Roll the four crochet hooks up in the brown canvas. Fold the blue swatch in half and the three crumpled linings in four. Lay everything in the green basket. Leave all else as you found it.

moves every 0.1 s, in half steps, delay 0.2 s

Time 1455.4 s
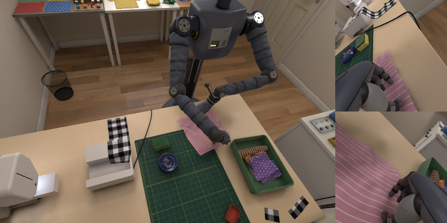C554 R597729361500600501588500547019t514522624i515570626m506543574r491540566l479539560e529669405 L571729409500600498588501547021t515477624i515427626m507456574r490460566l479461559e669660437

Lt500503500
Lt500499500i501502500
Rt501503500i501498500l500500499 Lt500494499i501506499m500500497r500500497l500500498
Rt501507499i501494499m500500497r499500498l500500497
Rr500500497 Lm500500497r500500497l501500497
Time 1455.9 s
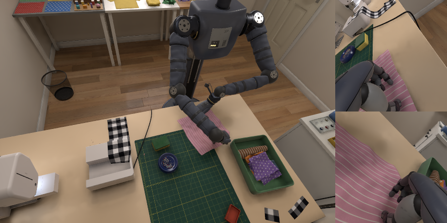C554 R597729361500600501588500547019t514523624i515570625m506543574r491540566l479539560e529669405 L571729409500600498588500547018t515476624i515430625m507456574r490460565l479461559e669660437

Rt501507499i500495499m500500497 Lt500497500i500503500m500500497r500500497
Rt501507499i501495499m500500497r500500497l501500497 Lt500495500i500504500m500500497r500500497l500500498
Rt501507499i501494499m500500497r500500497 Lt501493499i501506499m500500497r500500497l500500498
Rt501507499i501494499m500500497 L503506501t501492499i501507499m500500497r500500497l500500498
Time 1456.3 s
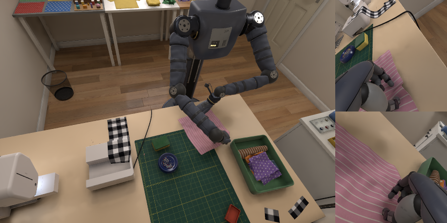C554 R597729361500600501588500547009t515530623i516564624m506543570r490540563l479539557e529669405 L571729409500600498588500547011t515471623i516435624m507456569r490460562l479460556e669660437

Rt500506499i500495499m500500497r500500497l500501498 Lt501493499i501507499m500500497l500499498
R501506502i500496499m500500497l500500498 Lm500500497r500499497l500499498
Rt500504499i500496499m500500497r500501497l500501498 Lt500496499i500504499m500500497l500499498
Ri500497500l500501498 Lt500496499i500504499m500499498l500499498
